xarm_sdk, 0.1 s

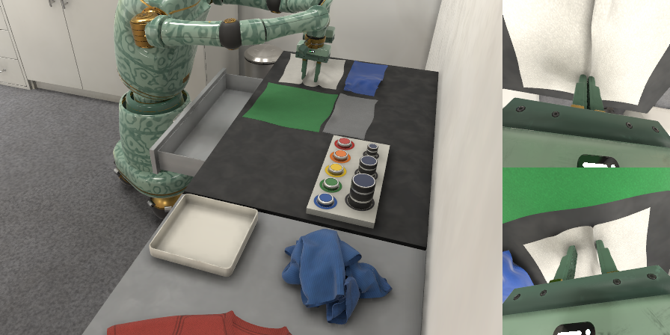R 708 -97 798, -5 -1 -100, -100 0 5, 34. L 694 82 793, 0 0 -100, -100 1 0, 2. Base. Camera 1008 -1586 1553, -26 75 -61, 94 33 0
right.set_servo_cartesian([708.4, -96.9, 798.3, 177.3, -0.8, -90.1])
right.set_gripper_position(261)
left.set_servo_cartesian([693.7, 81.6, 793.1, -179.7, 0.2, -90.3])
left.set_gripper_position(14)
base.move(0.0, 0.0, 0.0)

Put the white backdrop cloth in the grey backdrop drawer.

right.set_servo_cartesian([709.6, -96.7, 792.9, 177.4, -0.9, -90.1])
left.set_servo_cartesian([694.1, 81.6, 790.3, -179.8, 0.2, -90.3])
left.set_gripper_position(0)
base.move(0.0, 0.2, 0.0)
